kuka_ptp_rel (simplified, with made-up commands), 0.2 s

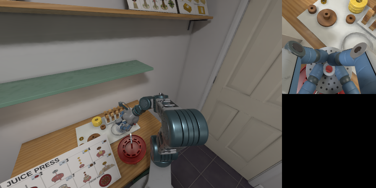R joints 46 -17 -26 147 -49 34 99, 461 -25 251, 46 47 -76, 11 -87 -47, 21, tips 0 -15 151, 8 0 149, 0 25 156, -24 0 156. Torso joints 591. Base. Camera 14 113 782, 69 -46 -56, -55 -83 0

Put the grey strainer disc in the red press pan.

PTP_REL {A1 15.02, A2 -7.61, A3 -0.67, A4 -0.09, A5 -7.07, A6 3.75, A7 -2.91}
GRIP(6.0)
SET_index({index_x 1.3, index_y 0.0, index_z -0.2})
SET_torso({t1 -0.8})
